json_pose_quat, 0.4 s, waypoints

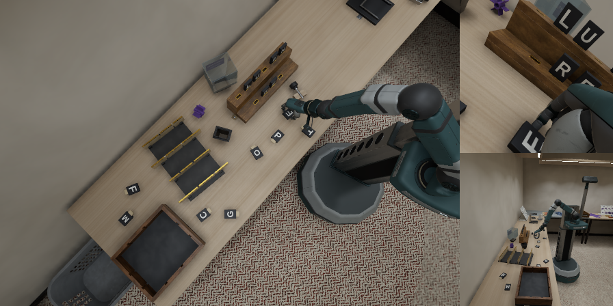R -1 -561 15, 9 -3 -100, -26 -97 1, 24, tips 18 20 125, 15 73 126, 6 44 74. Base. Camera 501 -599 1221, -17 -9 -98, -48 88 0
{"arm": {"position": [-0.001, -0.561, 0.015], "rotation": [0.010, 0.990, -0.131, 0.045], "gripper": 0.024, "thumb": [0.018, 0.020, 0.125], "index": [0.015, 0.073, 0.126], "middle": [0.006, 0.044, 0.074]}, "base": [0.000, 0.000, 0.000]}

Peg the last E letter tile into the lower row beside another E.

{"arm": {"position": [0.001, -0.560, 0.013], "rotation": [0.010, 0.994, 0.064, -0.092], "gripper": 0.023, "thumb": [0.013, 0.021, 0.125], "index": [0.015, 0.072, 0.127], "middle": [0.006, 0.044, 0.075]}}
